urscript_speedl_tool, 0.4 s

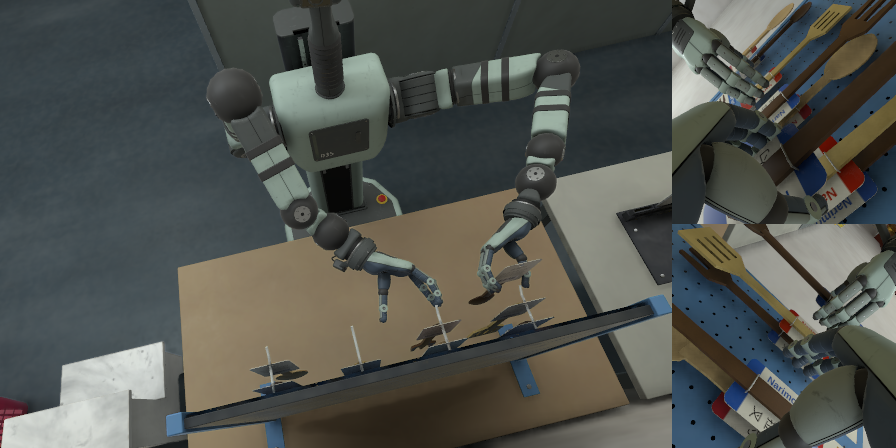R 78 740 163, 27 17 -95, 96 1 27, 81, tips 13 -10 103, 18 89 104, 3 90 105, -11 90 102. L 256 729 202, 15 14 -98, 99 0 15, 44, tips 14 -11 104, 17 -70 105, 4 -64 105, -11 -67 102. Base. Camera 1044, -7 91 41, 100 7 0

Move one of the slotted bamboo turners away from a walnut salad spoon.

speedl(in_tool([0.005, -0.195, 0.003, 0.00, -0.06, 0.02]), a=5) # right
rq_move(0) # right
set_thumb([0.000, 0.000, 0.000]) # right
set_index([0.000, 0.000, 0.000]) # right
set_middle([0.000, 0.000, 0.000]) # right
set_ring([0.000, 0.000, 0.000]) # right
speedl(in_tool([0.000, -0.001, 0.001, 0.00, 0.00, 0.00]), a=5) # left
rq_move(162) # left
set_thumb([0.000, 0.000, 0.000]) # left
set_index([0.000, 0.000, 0.000]) # left
set_middle([0.000, 0.000, 0.000]) # left
set_ring([0.000, 0.000, 0.000]) # left
set_base([0.000, 0.000, 0.000])
